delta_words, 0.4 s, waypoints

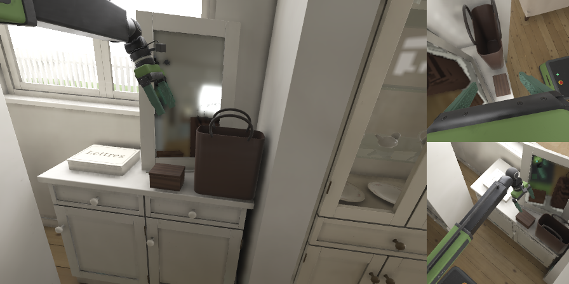R -153 154 691, 45 89 -5, -10 0 -99, 110. Camera 471, 3 36 93, 100 -8 0

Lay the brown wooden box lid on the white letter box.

R down 98
